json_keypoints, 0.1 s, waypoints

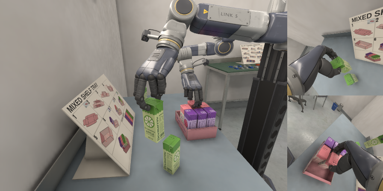R 454 -24 1012, 0 0 -100, 31 95 0, 43, tips 15 16 125, 24 73 125, 6 73 126, -10 43 56, -22 42 51. L 739 123 1141, 0 0 -100, -92 -39 0, 34, tips 16 -21 124, 23 -70 126, 6 -70 125, -11 -43 56, -22 -41 51. Base. Camera 877 426 1293, -34 -87 -37, -92 39 -7
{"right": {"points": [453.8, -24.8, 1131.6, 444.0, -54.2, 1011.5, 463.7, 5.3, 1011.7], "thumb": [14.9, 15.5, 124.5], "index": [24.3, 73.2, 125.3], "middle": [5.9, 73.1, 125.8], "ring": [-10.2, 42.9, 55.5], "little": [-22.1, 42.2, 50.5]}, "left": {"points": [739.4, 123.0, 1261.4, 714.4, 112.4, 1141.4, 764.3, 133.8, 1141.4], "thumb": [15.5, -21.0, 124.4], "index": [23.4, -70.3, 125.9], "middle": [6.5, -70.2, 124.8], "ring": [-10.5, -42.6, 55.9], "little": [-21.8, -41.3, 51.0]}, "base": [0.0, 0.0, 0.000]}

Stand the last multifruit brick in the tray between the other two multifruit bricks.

{"right": {"points": [452.8, -24.8, 1123.3, 445.8, -47.2, 1003.1, 460.8, -1.6, 1003.4], "thumb": [15.7, 27.7, 123.2], "index": [23.5, 66.6, 124.3], "middle": [6.1, 66.1, 124.0], "ring": [-10.5, 42.3, 55.9], "little": [-21.7, 42.2, 50.5]}, "left": {"points": [739.7, 122.5, 1262.0, 721.2, 114.6, 1142.0, 758.2, 130.8, 1142.0], "thumb": [16.8, -32.0, 122.3], "index": [23.5, -66.2, 124.1], "middle": [5.9, -65.0, 123.5], "ring": [-10.3, -42.5, 55.9], "little": [-21.2, -40.8, 51.7]}, "base": [1.0, 0.4, 0.000]}
